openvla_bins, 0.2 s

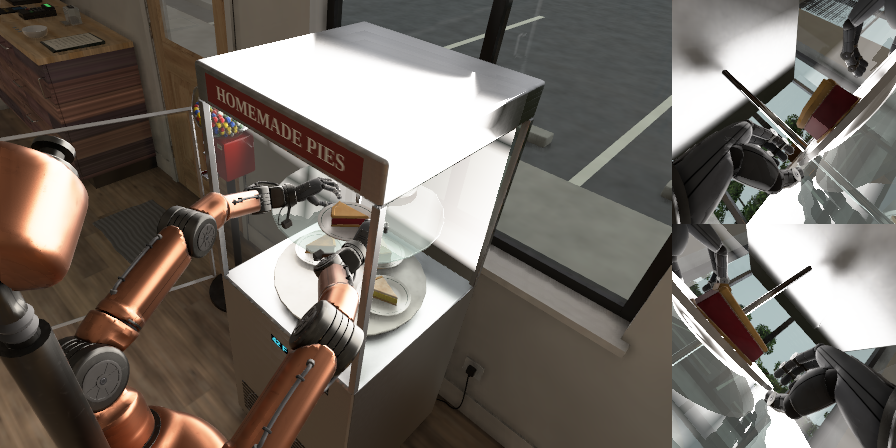R 102 26 1219, 42 8 90, 37 -92 -9, 19, tips 13 24 104, 18 55 105, 3 56 105, -10 56 102. L -6 -69 1327, 71 34 61, -62 72 32, 19, tips 12 -24 104, 18 -55 105, 3 -56 105, -10 -56 102. Camera 1077, 6 -78 -62

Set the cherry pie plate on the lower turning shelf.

124 125 133 130 121 124 63 128 128 128 128 128 128 128 128 128 128 128 128 132 131 125 127 133 132 63 128 128 128 128 128 128 128 128 128 128 128 128
